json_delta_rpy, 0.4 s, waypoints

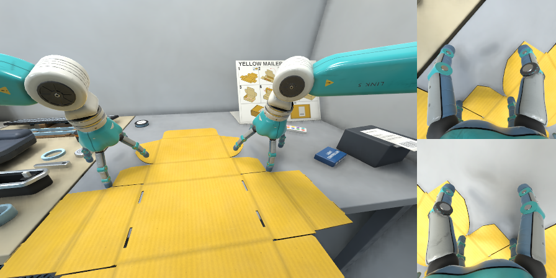R 550 -155 855, 34 6 -94, -93 -12 -34, 126, tips 0 -73 123, 72 0 123, 0 80 120, -72 0 123. L 495 250 854, 35 4 -94, 93 13 35, 126, tips 0 73 123, 73 0 123, 0 -81 119, -73 0 123. Base. Head 0 29. Camera 167 0 1089, 88 0 -48, 0 -100 0

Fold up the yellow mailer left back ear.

{"right": {"position": {"x": -6.6, "y": -1.3, "z": -4.7}, "rotation": {"roll": -0.2, "pitch": -0.2, "yaw": 0.4}, "thumb": {"thumb_x": 0.0, "thumb_y": 0.3, "thumb_z": 0.1}, "index": {"index_x": -0.1, "index_y": 0.0, "index_z": 0.0}, "middle": {"middle_x": 0.0, "middle_y": -2.0, "middle_z": 1.2}, "ring": {"ring_x": 0.1, "ring_y": 0.0, "ring_z": 0.0}}, "left": {"position": {"x": -9.5, "y": -0.6, "z": -4.4}, "rotation": {"roll": 0.1, "pitch": 0.1, "yaw": 0.3}, "thumb": {"thumb_x": 0.0, "thumb_y": -0.1, "thumb_z": 0.0}, "middle": {"middle_x": 0.0, "middle_y": 2.2, "middle_z": 1.8}}, "base": {"forward": 0.2, "left": 0.0, "turn_left": 0.0}, "head": {"pan": -0.1, "tilt": 0.0}}
